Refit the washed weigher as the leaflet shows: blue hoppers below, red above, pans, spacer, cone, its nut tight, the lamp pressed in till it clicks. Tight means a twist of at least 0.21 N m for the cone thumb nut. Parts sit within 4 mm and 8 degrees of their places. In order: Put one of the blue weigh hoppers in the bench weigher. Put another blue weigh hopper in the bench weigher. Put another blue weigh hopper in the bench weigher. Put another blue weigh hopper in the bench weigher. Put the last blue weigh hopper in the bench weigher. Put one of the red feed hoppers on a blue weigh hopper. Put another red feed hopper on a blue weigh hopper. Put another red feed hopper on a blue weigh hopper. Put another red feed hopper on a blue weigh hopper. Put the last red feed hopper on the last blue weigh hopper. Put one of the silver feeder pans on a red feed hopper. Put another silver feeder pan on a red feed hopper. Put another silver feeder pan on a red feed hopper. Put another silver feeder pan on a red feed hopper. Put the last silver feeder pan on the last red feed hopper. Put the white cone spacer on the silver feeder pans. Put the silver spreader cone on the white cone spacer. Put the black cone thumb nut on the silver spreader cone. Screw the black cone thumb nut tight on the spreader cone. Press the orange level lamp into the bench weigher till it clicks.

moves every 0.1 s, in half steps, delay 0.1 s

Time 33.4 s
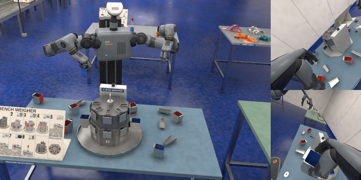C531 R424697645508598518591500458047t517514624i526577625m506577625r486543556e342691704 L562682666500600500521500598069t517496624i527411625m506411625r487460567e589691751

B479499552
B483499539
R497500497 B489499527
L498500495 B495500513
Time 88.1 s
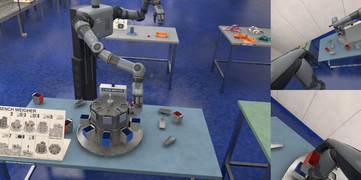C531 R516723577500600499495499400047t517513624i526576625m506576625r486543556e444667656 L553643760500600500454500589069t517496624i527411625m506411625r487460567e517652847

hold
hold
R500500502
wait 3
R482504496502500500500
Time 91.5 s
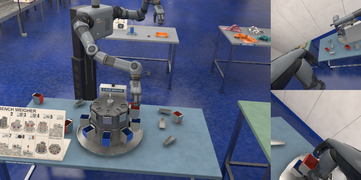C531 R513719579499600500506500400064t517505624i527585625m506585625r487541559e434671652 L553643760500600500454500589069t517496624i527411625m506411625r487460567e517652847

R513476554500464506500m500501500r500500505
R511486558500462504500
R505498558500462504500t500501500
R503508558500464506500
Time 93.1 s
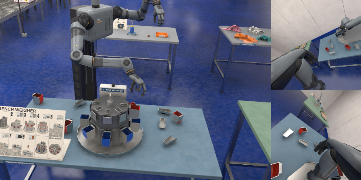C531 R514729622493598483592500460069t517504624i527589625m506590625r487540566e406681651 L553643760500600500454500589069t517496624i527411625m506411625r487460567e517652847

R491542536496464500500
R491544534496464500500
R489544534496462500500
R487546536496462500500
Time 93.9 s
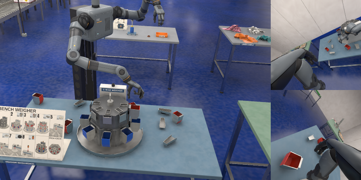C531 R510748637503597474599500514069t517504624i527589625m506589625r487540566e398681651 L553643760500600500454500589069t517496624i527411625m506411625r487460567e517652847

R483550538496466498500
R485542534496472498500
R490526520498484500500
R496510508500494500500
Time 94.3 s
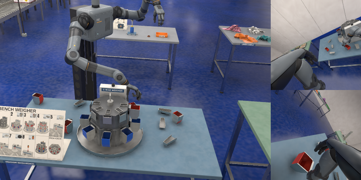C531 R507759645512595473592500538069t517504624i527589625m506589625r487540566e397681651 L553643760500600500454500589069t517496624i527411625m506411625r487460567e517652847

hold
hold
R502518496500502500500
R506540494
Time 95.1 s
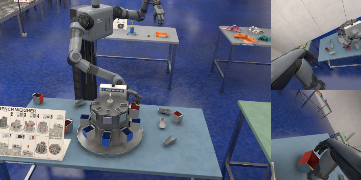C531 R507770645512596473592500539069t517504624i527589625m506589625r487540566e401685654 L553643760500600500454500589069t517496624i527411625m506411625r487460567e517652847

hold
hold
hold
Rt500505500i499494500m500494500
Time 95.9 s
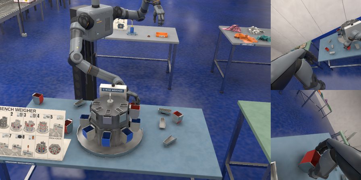C531 R507773645512596473592500539051t517512624i527580625m506580625r487540566e402686655 L553643760500600500454500589069t517496624i527411625m506411625r487460567e517652847

Rt501505500i500498500m500498499
Rt501513498i500495499m500496498r500500497
Rt502519497i499490499m500491497
R500492500r500500497
R500476500t502520496i499488498m500488497r500500497
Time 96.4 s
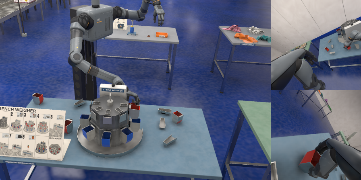C531 R507773645512596473592500539047t517515624i526578625m506578625r487540564e402686655 L553643760500600500454500589069t517496624i527411625m506411625r487460567e517652847

R500450498r500500497
R496422498
R494402496r500500497
R492390494500496500500
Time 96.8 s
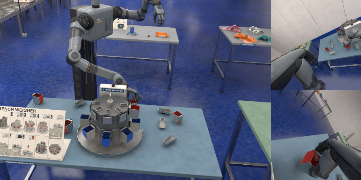C531 R507763645512595473592500539047t517514623i526577625m506577624r487540561e398682652 L553643760500600500454500589069t517496624i527411625m506411625r487460567e517652847

R490388494502490500500
R488386492502486502500m500490498r500501498
R484386490500482502500
R482386488500480500500
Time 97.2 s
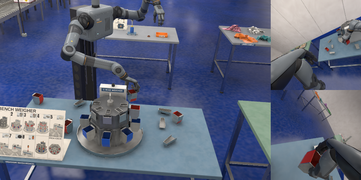C531 R505739644513596474589500545047t517514623i526577625m506577624r487541559e393668643 L553643760500600500454500589069t517496624i527411625m506411625r487460567e517652847

R478388485502478500500r500501499
R474388479502478502500
R471390475500478500500
R465396473500478500500
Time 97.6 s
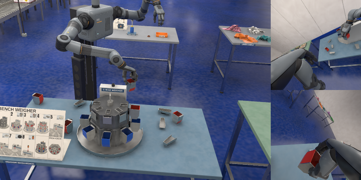C531 R501715641517596476581500558047t517514623i526577625m506577625r487542557e387648638 L553643760500600500454500589069t517496624i527411625m506411625r487460567e517652847

R455404469502478502500
R445410461502476502500
R435424454502476500500
R423438448502476500500
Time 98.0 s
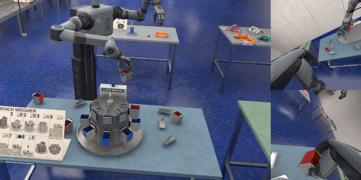C531 R491695635521595479571500571047t517514623i526577625m506577625r487542557e380633639 L553643760500600500454500589069t517496624i527411625m506411625r487460567e517652847

R413454442502474502500
R407468440502474500500
R403482440502476500500
R401494440500476500500
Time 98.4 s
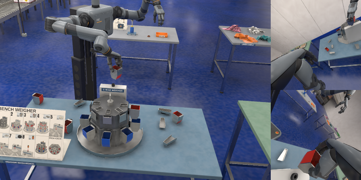C531 R473685624525595484556500583047t517514623i526577625m506577625r487542557e372621644 L553643760500600500454500589069t517496624i527411625m506411625r487460567e517652847

R401504438500474500500
R401512440500476502500
R401522438500476502500
R403528438500476500500
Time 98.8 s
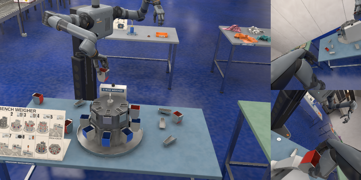C531 R453685611528595488540500592047t517514623i526577625m506577625r487542557e369614647 L553643760500600500454500589069t517496624i527411625m506411625r487460567e517652847

R407538438502478500500
R415548438502478502500e512548480
R427562436500478502500
R442574435498478500500
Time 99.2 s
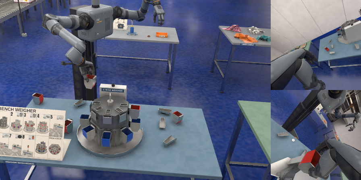C531 R433693598529595494524499597047t517514623i526577625m506577625r487542557e370621645 L552643760500600500454500589069t517496624i527411625m506411625r487460567e517652847

R459588439500480502500
R481594446500482502500
R497594456498486502500
R507578470
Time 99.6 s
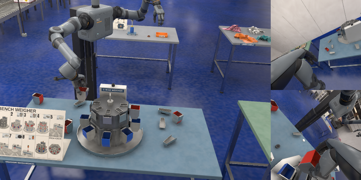C531 R424711585530595499509499600047t517514623i526577625m506577625r487542557e380640639 L552643760500600500454500589069t517496624i527411625m506411625r487460567e517652847

R510552482498498502500
R504524492
R500506500
R498500500498500500500
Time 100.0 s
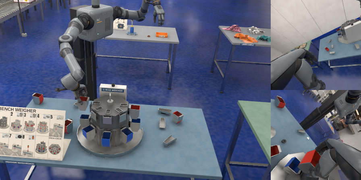C531 R426722581530596499505499600047t517514623i526577625m506577625r487542557e393650637 L553643760500600500454500589069t517496624i527411625m506411625r487460567e517652847

R498498500
R506504500
R518512502498500498500
R522516505496500496500
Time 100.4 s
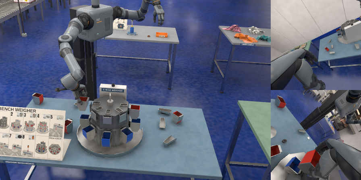C531 R425723581530596499505500600047t517514623i526577625m506577625r487542557e393651637 L552643760500600500454500589069t517496624i527411625m506411625r487460567e517652847

R516518502
R508518500
R502522500t501521497r500501499
R500522500
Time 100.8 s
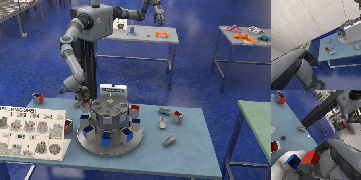C531 R430727581531595497506501600047t517514623i526577625m506577625r487542557e395653637 L553643760500600500454500589069t517496624i527411625m506411625r487460567e517652847

R500520500
R498514500
hold
hold
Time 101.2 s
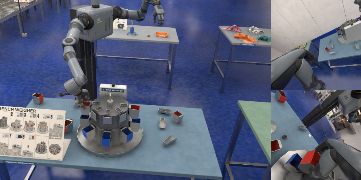C531 R429732581531595497505501600047t516514623i526577625m506577625r486543556e399655638 L553643760500600500454500589069t517496624i527411625m506411625r487460567e517652847

hold
Rt501511499i500495500m500495499
R500496500t501500500i500499500m500499500
R500490500t500499500i500501500m500501500
R498482500t500499500i500502500m500502500
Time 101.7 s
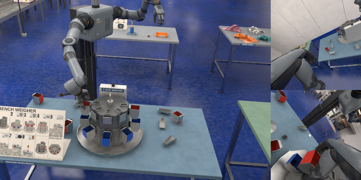C531 R429731581531595497506501600049t517513624i526578625m506578625r486543556e398655638 L553643760500600500454500589069t517496624i527411625m506411625r487460567e517652847

R494470500t499499500i500502500m500503500
R486460504t500498500i500503500m500503500e460470497
R462458517t500493500i501508500m500508500r500498504e428456500
R437464533t500492500i501509500m500509500r500497506e406448510
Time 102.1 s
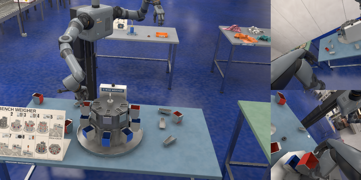C531 R427724582531595497505502600054t516511624i527581625m506581625r486543556e393651637 L553643760500600500454500589069t517496624i527411625m506411625r487460567e517652847

R419482546502502502500r500498507e405442520
R413504556502504506500t500497500r500499506e419442524
R413520560504504510500r500500505e441444523 Le500498500
R417528560504504514500t501500500i500501500
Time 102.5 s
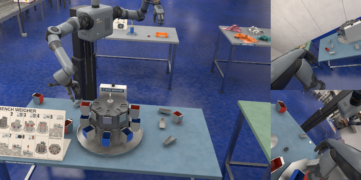C531 R410722592528596496507502600069t516504624i527589625m506589625r487540564e373639641 L552643760500600500454500589069t517496624i527411625m506411625r487460567e517652847

R419532558504506516500
R421532558504508518500
R419532560504508518500
R421532560504506518500
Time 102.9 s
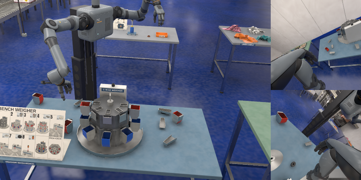C531 R392730604515599497512501599069t517504624i527589625m506589625r487540566e366628645 L553643760500600500454500589069t517496624i527411625m506411625r487460567e517651847

R420534562504506520500
R422534562504506520500
R424534562504508520500
R424534562506508520500
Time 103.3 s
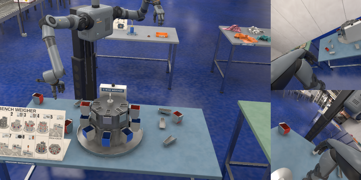C531 R375737618501600499517501599069t517504624i527589625m506589625r487540566e364622648 L553643760500600500454500589069t517496624i527411625m506411625r487460567e517651847

R424532562506508518500
R424534562504506518500
R424534564504506518500
R424532566506506518500
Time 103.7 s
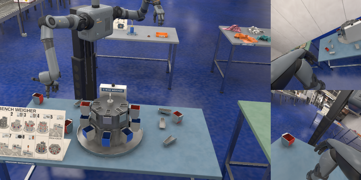C531 R358745632487599502522501597069t517504624i527589625m506589625r487540566e363622648 L553643760500600500454500589069t517496624i527411625m506411625r487460567e517651847

R424532566506506518500
R424532564504506516500
R422532566504506514500
R422530566504504510500
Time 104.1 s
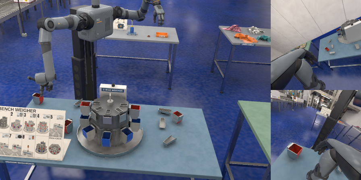C531 R341752646475597507527500596069t517504624i527589625m506589625r487540566e360625649 L553643760500600500454500589069t517496624i527411625m506411625r487460567e517651847

R424528564
R428526562
R437522555
R453516539
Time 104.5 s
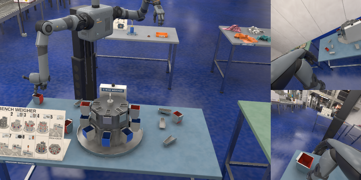C531 R325758660472596509529499596069t517504624i527589625m506589625r487540566e356631651 L553643760500600500454500589069t517496624i527411625m506411625r487460567e517651847

R471508521
R492502508
hold
hold
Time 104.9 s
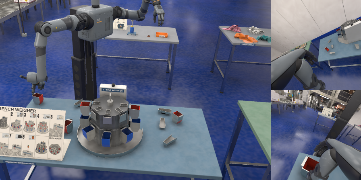C531 R320760664472596509528500596069t517504624i527589625m506589625r487540566e354633653 L552643760500600500454500589069t517496624i527411625m506411625r487460567e517651847

hold
hold
R502526500500502502500
R504550498e494548504 Le500498500
R504558500
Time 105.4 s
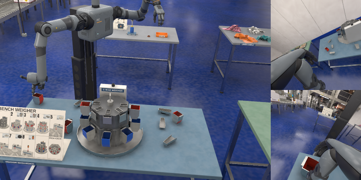C531 R320762664472596509529500596069t517504624i527589625m506589625r487540566e353635653 L553643761500600500454500589069t517496624i527411625m506411625r487460567e517651847

R502552498
R502538500
R500522500
hold
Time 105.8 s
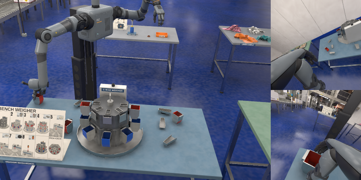C531 R321772663472595509529499596069t517504624i527589625m506589625r487540566e352646655 L553643760500600500454500589069t517496624i527411625m506411625r487460567e517651847

hold
hold
hold
Rt500506500i500495500m500495500
Rt500511500i499490500m500489500
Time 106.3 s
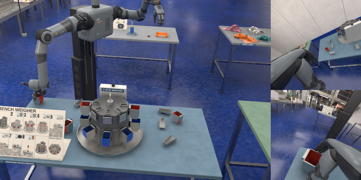C531 R321774663471595509529500596069t517504624i527589625m506589625r487540566e352647655 L553643760500600500454500589069t517496624i527411625m506411625r487460567e517651847

Rt500512500i499489500m500488500
Rt500511500i499489500m500488500
Rt500510500i499490500m500499500
Rt500502500i500499500m500498499
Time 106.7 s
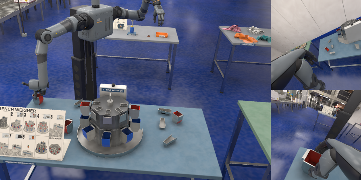C531 R321774664471595509529500596049t517513624i526579625m506579625r487540566e352647655 L553643760500600500454500589069t517496624i527411625m506411625r487460567e517651847

Rt501510499i500497499m500495498r500500498
Rt501517497i500493498m500490497r500500497
R500492500t501519497i499491499
R500478500t501520496i499489498m500488497r500500497
R510462486r500500497
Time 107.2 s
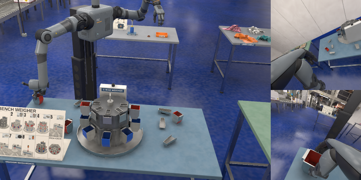C531 R321774663472595509529500596047t517515624i526578625m506578624r487540564e352646655 L552643760500600500454500589069t517496624i527411625m506411625r487460567e517651847

R531452461
R547446437t502520497i499490499r500500497
R556444427
R560446423500502500500
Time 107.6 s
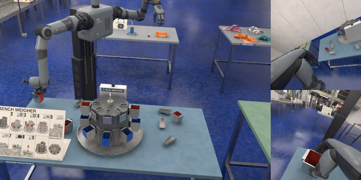C531 R327764656471595508529500596047t516514623i526577624m506577624r487541561e355637652 L552643761500600500454500589069t517496624i527411625m506411625r487460567e517651847

R560446423500506500500t503521497m500489498r500501498
R560446421500514500500
R558450421500526500500
R560456419500534500500r500501498
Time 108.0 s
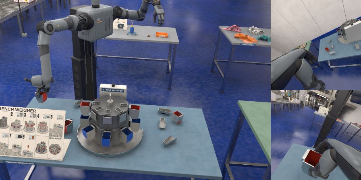C531 R340752639472595510534500594047t517514624i526577625m506577625r487541558e359630649 L553643760500600500454500589069t517496624i527411625m506411625r487460567e517651847

R560460421500538500500
R558464423500538500500
R558468425500538500500
R558474427500538500500
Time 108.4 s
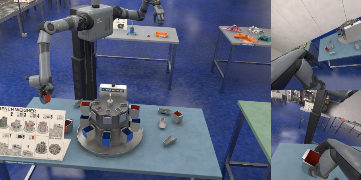C531 R351744625475595516555500584047t517514624i526577625m506577625r486542556e361632648 L553643760500600500454500589069t517496624i527411625m506411625r487460567e517651847

R556478427498538500500e520532488
R556478431498538500500
R558476433500538500500
R556474437500538500500
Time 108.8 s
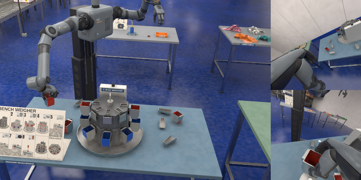C531 R363738609481596522576500565047t517514624i526577625m506577625r486542556e364639646 L552643760500600500454500589069t517496624i527411625m506411625r487460567e517651847

R555472441498538500500
R555470443498538500500
R555468445498538500500e510510496
R557468447498538500500e506508496
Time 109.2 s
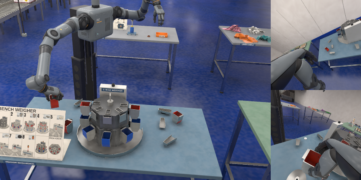C531 R377731594489596528593500537047t517514624i526577625m506577625r486542556e369644643 L553643760500600500454500589069t517496624i527411625m506411625r487460567e517651847

R555466447500538500500
R557464447498538500500
R557464449498538500500
R557462449498538500500
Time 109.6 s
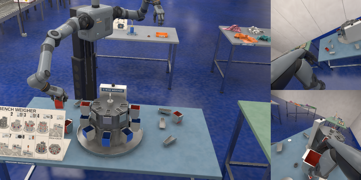C531 R388725584497595530599500512047t517514624i526577625m506577625r486542556e372645642 L552643760500600500454500589069t517496624i527411625m506411625r487460567e517651847

R559460449498538500500
R561460449498538500500
R561462449498538500500
R565466450498538500500
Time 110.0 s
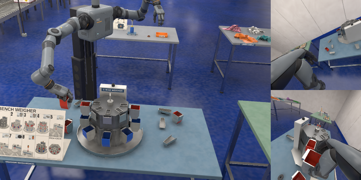C531 R403716572506596529598500480047t517514624i526577625m506577625r486542556e373641641 L553643760500600500454500589069t517496624i527411625m506411625r487460567e517651847

R569470448500538500500
R575480446500538500500
R579494446498538500500t501521496r500501500
R581514450498538500500
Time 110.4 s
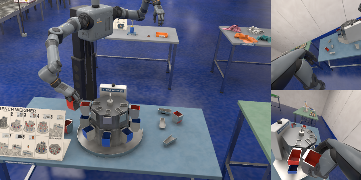C531 R415710562513595527590500456047t517514624i526577625m506577625r486542556e377640640 L552643760500600500454500589069t517496624i527411625m506411625r487460567e517651847

R579538456498538500500
R567552466496532500500
R549558479496526502500
R528546491498518502500
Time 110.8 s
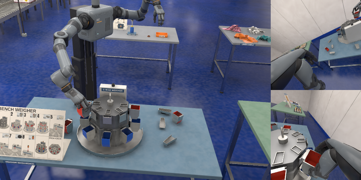C531 R434716550521595522573500431047t517514624i526577625m506577625r486543556e386646638 L553643760500600500454500589069t517496624i527411625m506411625r487460567e517651847

R510522498
hold
hold
hold
